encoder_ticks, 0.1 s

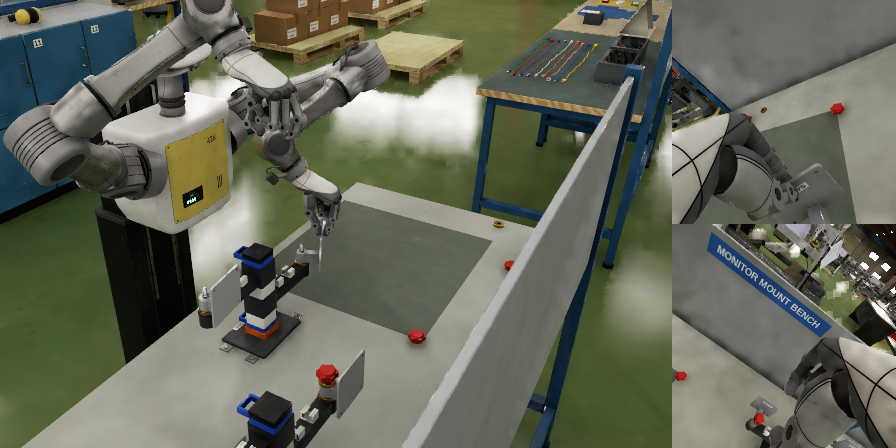R joints 117 78 -63 104 99 -99 55, 564 -278 534, 0 -1 -100, 100 0 0, 22, tips 15 24 122, 17 78 123, 7 47 80, -11 43 71. L joints 113 38 -89 136 81 -96 147, 489 1 189, 1 -2 -100, -89 -46 0, 0, tips 18 -44 134, 18 -58 135, 7 -47 70, -11 -45 61. Torso joints 617. Base. Camera 1164 -1092 940, -44 75 -50, 86 51 1
3384,2933,1331,3233,3172,923,2670,22,15,24,122,17,78,123,7,47,80,-11,43,71,3329,2486,1031,3594,2971,960,3722,0,18,-44,134,18,-58,135,7,-47,70,-11,-45,61,617,0,0,2048

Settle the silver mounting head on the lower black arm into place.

3384,2934,1331,3233,3172,923,2670,22,16,24,122,17,78,123,7,47,80,-11,43,70,3321,2495,1030,3605,2936,977,3682,0,22,-82,112,26,-19,111,7,-47,68,-11,-45,61,617,0,0,2048
